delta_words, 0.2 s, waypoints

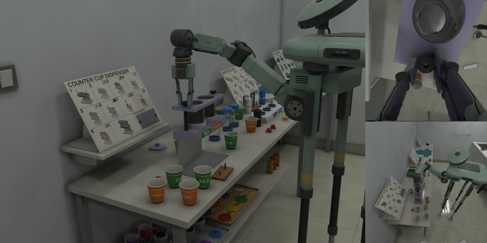R -6 353 1442, 1 100 -1, 96 -1 -29, 27. Base. Camera 682, -1 29 96, 100 4 0

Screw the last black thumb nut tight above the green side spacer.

R right 0 open 12 B500500500
